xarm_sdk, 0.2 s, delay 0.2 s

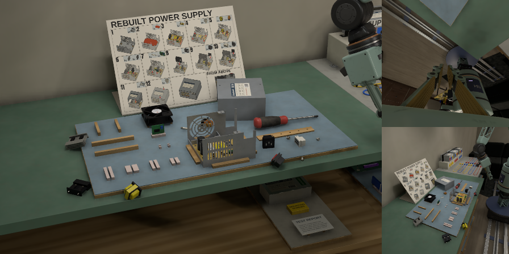R 427 281 79, -49 -2 -87, 5 -100 0, 16. Base. Camera -222 1558 816, 67 -59 -46, -67 -74 -3
arm.set_servo_cartesian([427.5, 281.0, 79.4, -179.9, 29.6, 2.7])
arm.set_gripper_position(77)
base.move(0.0, 0.0, 0.0)

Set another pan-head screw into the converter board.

arm.set_servo_cartesian([434.0, 282.9, 78.6, -179.7, 29.3, 2.2])
base.move(0.2, 0.6, 0.0)
